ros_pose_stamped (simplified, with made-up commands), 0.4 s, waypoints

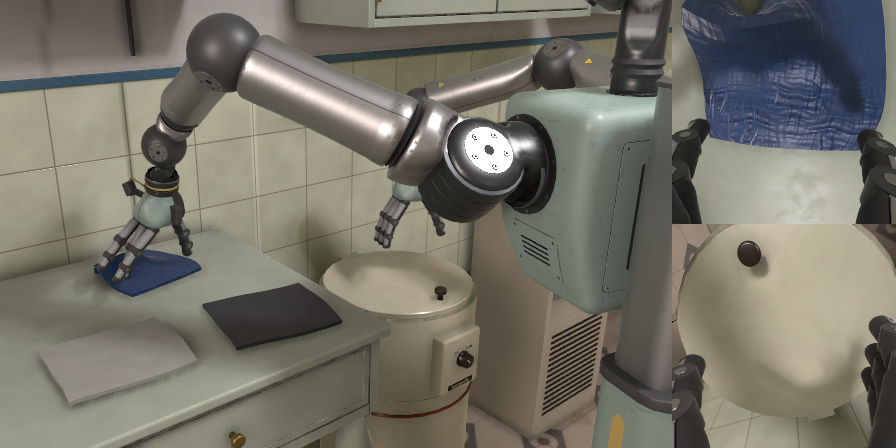R 624 21 850, 0 0 -100, 0 100 0, 126, tips 0 -75 145, 23 74 147, 0 74 147, -23 74 147. L 570 590 896, 19 11 -98, 50 -87 0, 122, tips 0 72 147, 23 -103 129, 0 -69 148, -23 -102 129. Camera -634 701 1393, 87 -34 -34, -37 -93 0
right_pose: {position: {x: 0.6239, y: 0.0209, z: 0.8498}, orientation: {x: 0.001, y: -1.000, z: 0.002, w: 0.002}}
right_gripper: {position: 0.1261}
right_thumb: {thumb_x: 0.0000, thumb_y: -0.0753, thumb_z: 0.1451}
right_index: {index_x: 0.0230, index_y: 0.0736, index_z: 0.1467}
right_middle: {middle_x: 0.0000, middle_y: 0.0736, middle_z: 0.1467}
right_ring: {ring_x: -0.0230, ring_y: 0.0736, ring_z: 0.1467}
left_pose: {position: {x: 0.5701, y: 0.5897, z: 0.8962}, orientation: {x: -0.960, y: -0.255, z: -0.107, w: 0.028}}
left_gripper: {position: 0.1223}
left_thumb: {thumb_x: 0.0000, thumb_y: 0.0715, thumb_z: 0.1468}
left_index: {index_x: 0.0230, index_y: -0.1026, index_z: 0.1288}
left_middle: {middle_x: 0.0000, middle_y: -0.0685, middle_z: 0.1484}
left_ring: {ring_x: -0.0230, ring_y: -0.1024, ring_z: 0.1290}

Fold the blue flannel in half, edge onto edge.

right_pose: {position: {x: 0.6239, y: 0.0199, z: 0.8500}, orientation: {x: 0.001, y: -1.000, z: 0.001, w: 0.001}}
left_pose: {position: {x: 0.6113, y: 0.6142, z: 0.9365}, orientation: {x: -0.955, y: -0.274, z: -0.113, w: 0.035}}
left_gripper: {position: 0.1261}
left_thumb: {thumb_x: 0.0000, thumb_y: 0.0747, thumb_z: 0.1454}
left_index: {index_x: 0.0230, index_y: -0.1020, index_z: 0.1292}
left_middle: {middle_x: 0.0000, middle_y: -0.0730, middle_z: 0.1471}
left_ring: {ring_x: -0.0230, ring_y: -0.1024, ring_z: 0.1289}
